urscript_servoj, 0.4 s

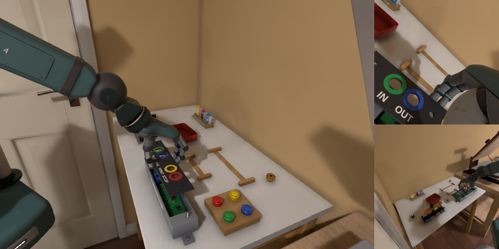R joints -54 4 120 19 0, 334 407 939, 0 0 -100, 58 81 1, 53, tips 15 11 124, 24 79 126, 6 79 125. Torso joints 492. Base. Camera 619 44 1263, -46 78 -43, 86 51 0
servoj([-0.9469, 0.0656, 2.0923, 0.3309, -0.0017])
rq_move(114)
set_thumb([0.015, 0.011, 0.124])
set_index([0.024, 0.079, 0.126])
set_middle([0.006, 0.079, 0.125])
set_torso([0.492])
set_base([0.000, 0.000, 0.0000])

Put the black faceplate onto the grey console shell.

servoj([-0.9477, -0.0418, 2.2109, 0.3297, -0.0015])
rq_move(154)
set_thumb([0.016, 0.025, 0.123])
set_index([0.023, 0.072, 0.125])
set_middle([0.006, 0.073, 0.124])
set_base([0.000, 0.000, -0.0001])
